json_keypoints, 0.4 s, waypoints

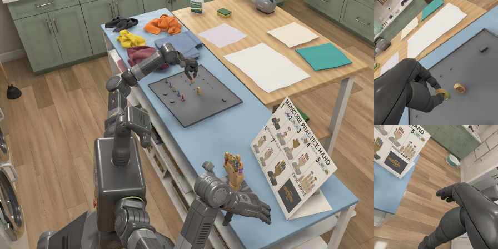R 411 -399 323, 0 0 -100, 100 0 0, 96, tips 15 -12 123, 21 106 124, 4 106 125, -13 107 122, -28 104 102. L 502 620 118, 7 2 -100, -96 -28 -8, 1, tips 15 -34 124, 16 -55 126, 7 -44 67, -10 -40 60, -21 -40 54. Base. Camera 146 -986 1296, 14 72 -68, 97 -24 -5
{"right": {"points": [411.2, -398.8, 442.7, 353.5, -398.7, 322.5, 469.5, -398.7, 322.8], "thumb": [15.0, -12.1, 123.1], "index": [21.1, 105.7, 124.2], "middle": [4.0, 106.3, 125.3], "ring": [-12.5, 106.7, 121.6], "little": [-28.1, 104.4, 102.2]}, "left": {"points": [493.4, 617.5, 237.4, 492.2, 617.3, 116.9, 511.9, 623.1, 118.5], "thumb": [14.9, -34.0, 124.3], "index": [16.1, -55.4, 125.7], "middle": [6.8, -43.9, 67.1], "ring": [-9.5, -40.4, 59.6], "little": [-20.9, -39.9, 54.0]}, "base": [0.0, 0.0, 0.000]}

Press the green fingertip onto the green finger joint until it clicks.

{"right": {"points": [412.0, -399.1, 442.5, 353.8, -399.2, 322.6, 469.8, -399.2, 322.3], "thumb": [14.9, -12.0, 123.1]}, "left": {"points": [490.0, 515.2, 267.4, 488.3, 515.5, 147.0, 507.4, 521.1, 148.4], "thumb": [16.0, -45.6, 120.6], "index": [17.9, -44.2, 121.5], "middle": [6.8, -44.9, 62.6], "ring": [-10.0, -41.8, 56.8], "little": [-21.1, -41.0, 51.0]}, "base": [-0.1, -0.1, 0.000]}
